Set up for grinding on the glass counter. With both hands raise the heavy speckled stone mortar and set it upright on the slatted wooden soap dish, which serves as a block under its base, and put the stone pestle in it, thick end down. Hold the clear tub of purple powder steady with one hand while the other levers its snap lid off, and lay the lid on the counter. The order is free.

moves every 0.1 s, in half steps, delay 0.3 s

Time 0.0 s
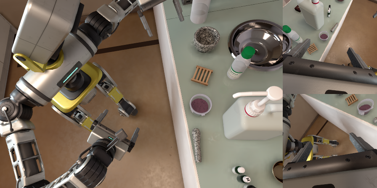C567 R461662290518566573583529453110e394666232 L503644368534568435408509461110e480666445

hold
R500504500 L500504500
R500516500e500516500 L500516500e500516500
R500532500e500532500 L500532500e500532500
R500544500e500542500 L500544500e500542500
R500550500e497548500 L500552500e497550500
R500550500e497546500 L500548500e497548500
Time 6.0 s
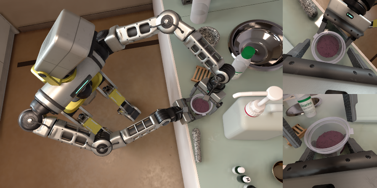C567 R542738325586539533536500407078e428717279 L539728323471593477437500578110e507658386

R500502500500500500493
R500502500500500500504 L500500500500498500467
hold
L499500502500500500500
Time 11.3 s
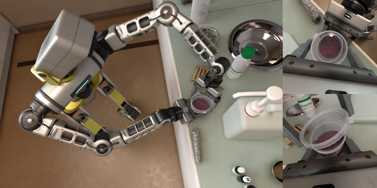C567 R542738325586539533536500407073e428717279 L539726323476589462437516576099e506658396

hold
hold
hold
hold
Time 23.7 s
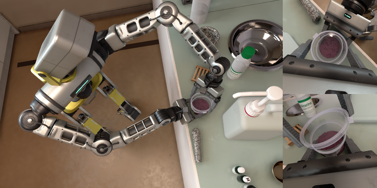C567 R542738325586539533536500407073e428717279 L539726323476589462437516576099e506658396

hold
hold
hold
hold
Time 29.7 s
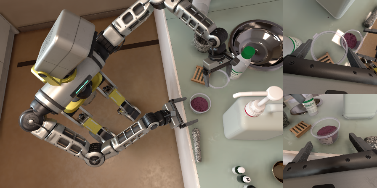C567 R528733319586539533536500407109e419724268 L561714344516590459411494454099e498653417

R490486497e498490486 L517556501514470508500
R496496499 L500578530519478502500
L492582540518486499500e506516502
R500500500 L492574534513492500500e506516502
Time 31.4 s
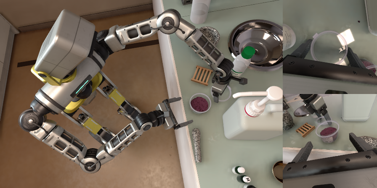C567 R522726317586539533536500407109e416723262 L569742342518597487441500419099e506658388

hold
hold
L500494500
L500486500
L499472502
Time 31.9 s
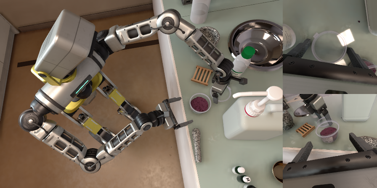C567 R522726317586539533536500407109e416723262 L569742342518597487441500419110e506658388

L495458504
L484448511
L472444516
L457446523
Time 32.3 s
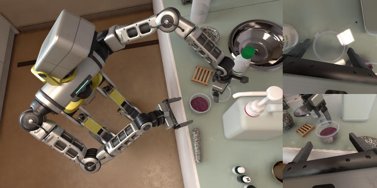C567 R522726317586539533536500407109e416723262 L569737342518597487441500419110e506656389

L446450531
L439458536
L436468537
L447478530
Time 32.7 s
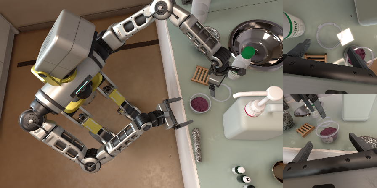C567 R522726317586539533536500407109e416723262 L562725346519597487441500419110e501647396

L463486522
L477494513
hold
hold
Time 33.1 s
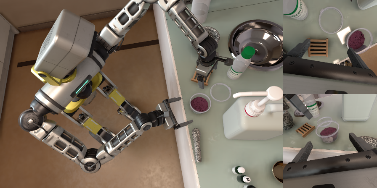C567 R522726317586539533536500407109e416723262 L550719354519597486441500419110e493639408

hold
hold
hold
L500498503
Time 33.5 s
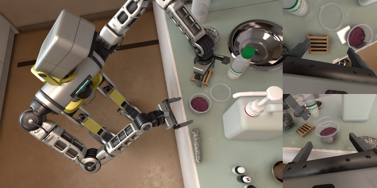C567 R522726317586539533536500407109e416723262 L548718355518597487441500419110e491638411

L499498512e498508516
L499498522500498500500e498514529
L498498532e495520539
L496496538500498500500e493526548
L494498544501496498500e490534555
L496500545500496497500e489544560
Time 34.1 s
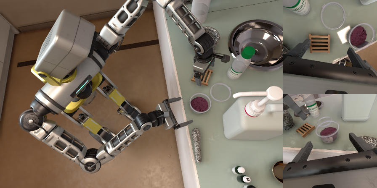C567 R522726317586539533536500407109e416723262 L548718357518597487442500419110e491640414

L494504544498498496500e488556561
L495506539498498496500e488566559
L496508532498496493500e490576553
L496508525497496490500e492586547
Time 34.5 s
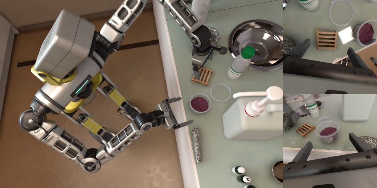C567 R522726317586539533536500407109e416722262 L547717366520597487444500417110e489647426

L496508515496496489500e496594535
L499508504496496489500e499594522
L502504494494496488500
L504498485494494485500e504588498
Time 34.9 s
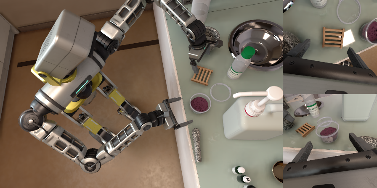C567 R522726317586539533536500407109e416723262 L546719374526595485446501416110e486665438

L503494480492494484500e506584489
L504492475491494485500e507578480
L504488475491492488500e510574470
L504486475491492488500e509558472
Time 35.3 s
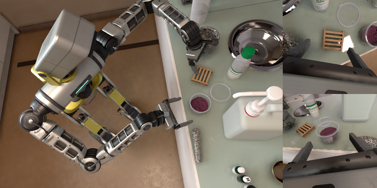C567 R522726317586539533536500407109e416723262 L546719373536592482449503414110e487685441

L503486477493494490500e508548473
L502486481493496492500e508538473
L501490486494496495500e506526479
L500494493e503514490
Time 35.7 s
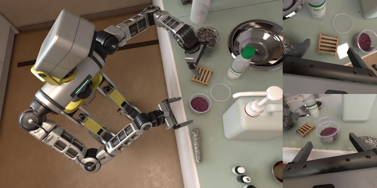C567 R522726317586539533536500407109e416723262 L547717367546586478454501411110e488701435

hold
hold
L502512501
L502524504501500498500
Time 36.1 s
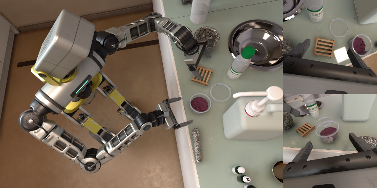C567 R522726317586539533536500407109e416723262 L547715364550583476457500410110e490707431

L504542505
L504554508498498499500
L505560509
L505562509500498500500
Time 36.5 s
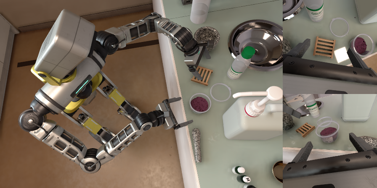C567 R522726317586539533536500407109e416723262 L547717365550583476457500410110e489708432

L505554506
L502546504
L500538503
L500532500
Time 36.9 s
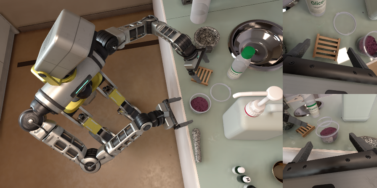C567 R522726317586539533536500407109e416723262 L548730366551583476458500409110e483715433

L500522500
L500514500
L500506500
hold
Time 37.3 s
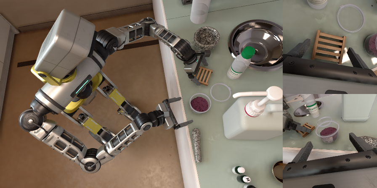C567 R522726317586539533536500407109e416723262 L549739367551583477458500409110e480718434

hold
L500500500500500500460
L500500500500500500460
L500500500500500500460
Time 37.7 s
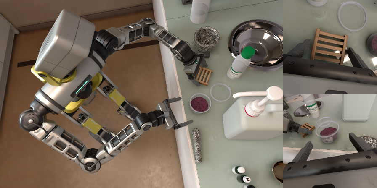C567 R522726317586539533536500407109e416723262 L549741367551583477458500409110e479719434

L500500500500500500490
L500500500500500500490
L500500500500500500490
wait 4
L498496496500502500500
L495492491500506500500
L487492480500516500500
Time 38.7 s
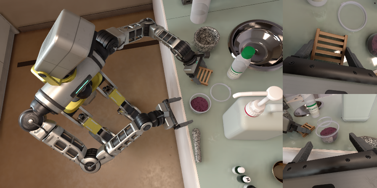C567 R522726317586539533536500407109e416723262 L549741367551583477458500409089e479719434

L481494473500524500500
L480498470500526500500
L482504474500522500500
L489508484500514500500e498510496
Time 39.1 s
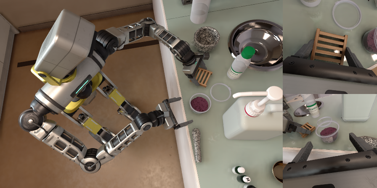C567 R522726317586539533536500407109e416723262 L547739364549583472450500413089e480718434

L495508494500506500521e495510496
hold
L500502500
hold
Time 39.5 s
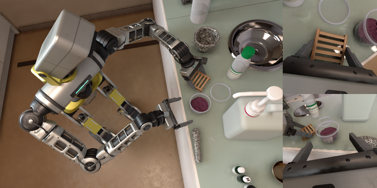C567 R522726317586539533536500407109e416723262 L544741359545583466439500421089e480719434

hold
hold
R494500508500498500493 L500488500
R484500518500496500475 L500474500
R471502531500492500500 L500456503
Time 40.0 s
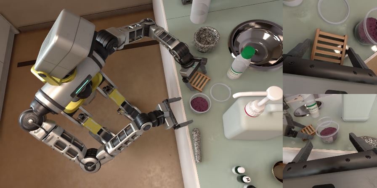C567 R522726317586539533536500407109e416722262 L544741359545583466439500421110e480719433

R461502541501490498491 L502442507500498500480
R456504547501488498500 L511430519499492502500
R454504550501486498500 L517426531497488500473
R453502552501486498500 L524426544497484500500
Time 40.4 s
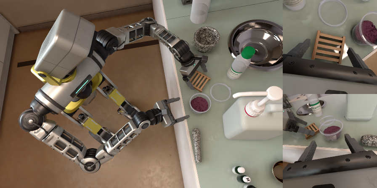C567 R519726321585539536539500408084e415724262 L544735359545583466439500421110e481717434

R456502554501486498500 L531428554496480502488
R467504556501486498500 L537438564494476501500
R482502559501486498500 L539452573494474501500
R500502563501486498500e524494524 L542464583496472502500
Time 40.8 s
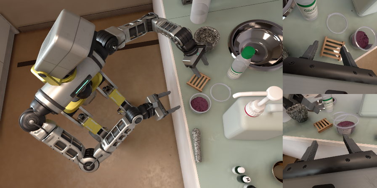C567 R509727332581537545548500412075e411728263 L547719366547582469446499416065e485710435

R513504565501488498500e532488530 L544474587496468502500
R520504566501488498500 L544478590494466501500
R520502566501486498500 L542480590494468501500
R521502561502486497500 L534486590494468501500
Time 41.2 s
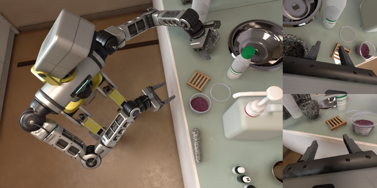C567 R505727345577536553557500418075e414729267 L556708382552582475463494407053e486705436

R519502557502488497500 L526494588494468501500
R514502544501492498500 L504512584496472502500
R508500529500494500500 L481528577496476502500
R503500512 L465540569497478500500
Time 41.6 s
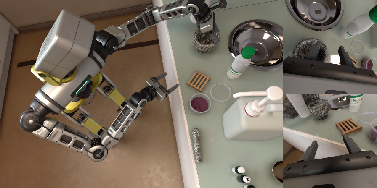C567 R509728360572534561565500424075e421725275 L565703402556581484488489401053e485704437

L456544560497482500500
R500500500 L464536543499488502500e461536508
L476524527500492500500e471516511
L487512513500496500500
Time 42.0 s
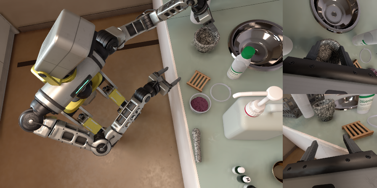C567 R511728367569533565569500427075e425723280 L562709419557582492507485401053e480714437

hold
hold
hold
hold
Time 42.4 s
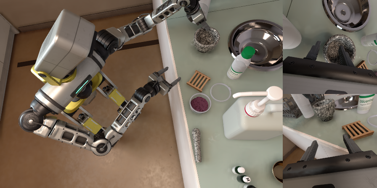C567 R511728367569533565568500427075e425723280 L557714426558582495514484402053e474720438

L500506500
L500514500
L503526500
L503536500
L500540500
L500538500
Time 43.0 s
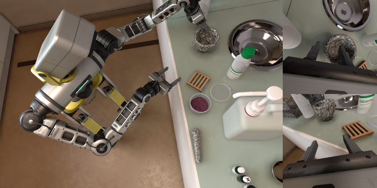C567 R511728367569533565568500427075e425723280 L556716426557582495514484402053e473720438

L500530500
L500520500
L500508500
hold
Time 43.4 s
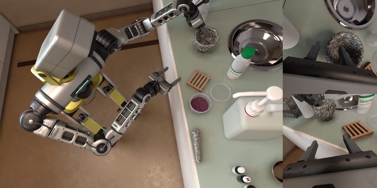C567 R511728367569533565568500427075e425723280 L557724426557582495514484402053e470725437

hold
L500500500500500500460
L500500500500500500460
L500500500500500500465
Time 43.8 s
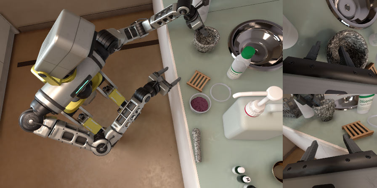C567 R511728367569533565568500427075e425723280 L557727426557582495514484402053e469726437

hold
hold
L500500500497500500500
hold
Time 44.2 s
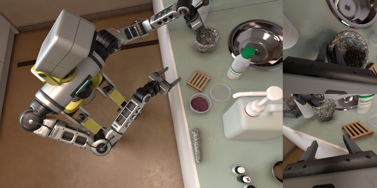C567 R511728367569533565568500427075e425723280 L557727427557582496514485402019e469726437

hold
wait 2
L496500492497502500500
L491500485497508500500
L485500473494514501500
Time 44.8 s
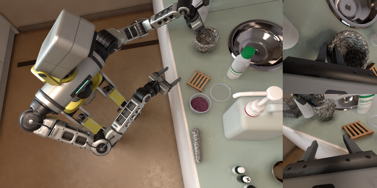C567 R511728367569533565568500427075e425723280 L557727427557582496514486402019e469725437

L478500463494520501500
L473500454494524501500
L469500448494526501500
L467500447494528501500
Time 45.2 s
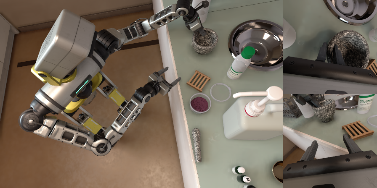C567 R511728367569533565568500427075e425723280 L555727423556582493507487401019e468726437

L467500447494528501500
L467500444494528501500
L468500443494528501500
L467498442493530502500
